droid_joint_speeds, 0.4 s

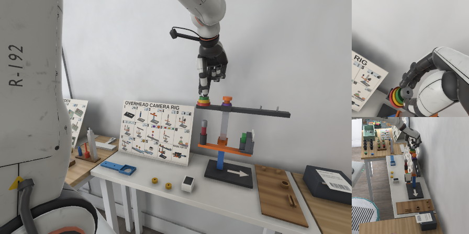R joints -7 4 93 -5 54 -29, 657 127 380, 1 1 -100, 95 32 1, 19, tips 13 45 176, 40 79 178, 16 90 178, -14 59 88, -31 57 80. Torso joints 472. Camera 74 -211 481, 72 62 -31, 65 -76 1

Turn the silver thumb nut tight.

[0.00, 0.00, 0.00, 0.00, 0.00, 0.00, 0.95, 0.016, 0.000, -0.001, -0.010, 0.012, 0.001, -0.013, -0.008, 0.000, 0.000, 0.000, 0.000, 0.000, 0.000, 0.000, 0.000]
